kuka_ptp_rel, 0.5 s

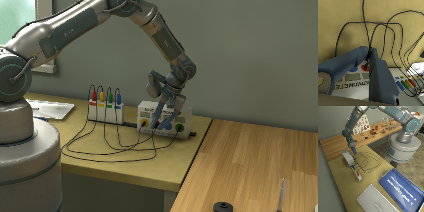R joints 15 58 80 20 57 -52, 621 -81 932, -15 33 -93, -38 85 36, 9. Torso joints 310. Base. Camera -741 -1085 1636, 76 55 -35, 60 -80 4

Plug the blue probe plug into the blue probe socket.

PTP_REL {A1 0.69, A2 5.46, A3 -8.70, A4 -0.01, A5 2.64, A6 1.83}
GRIP(0.0)
